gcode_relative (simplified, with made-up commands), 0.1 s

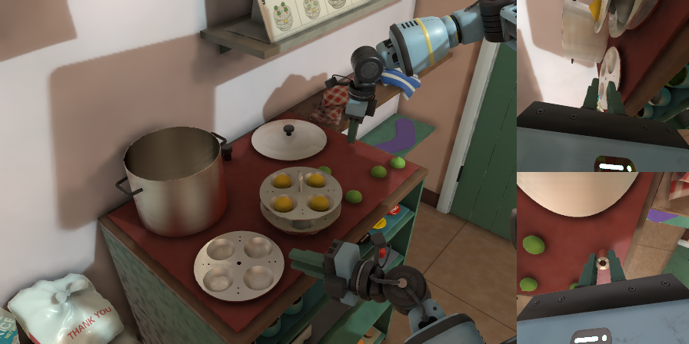R 403 -524 57, 8 0 -100, -4 -100 0, 20. L 436 -48 62, 95 -23 -19, -18 5 -98, 16. Base. Camera 304 495 699, 28 -75 -60, -95 -32 -4

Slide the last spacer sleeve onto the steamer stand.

T1 G91 G1 X4.8 Y19.6 Z11.2 A0.0 B0.0 C0.0 S0.4
